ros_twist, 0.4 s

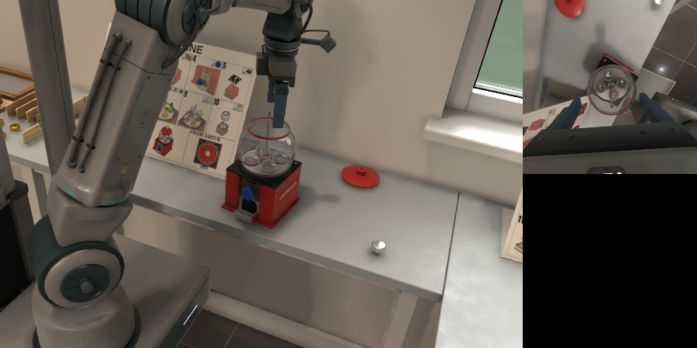R 179 474 241, -1 0 -100, 45 -89 0, 100. Base. Camera 479 -426 718, -28 78 -56, 92 38 7

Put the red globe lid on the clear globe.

twist: {linear: {x: 0.140, y: 0.142, z: -0.017}, angular: {x: -0.02, y: 0.13, z: -1.29}}
gripper: {position: 0.100}
cmd_vel: {linear: {x: 0.000, y: 0.000}, angular: {z: 0.000}}
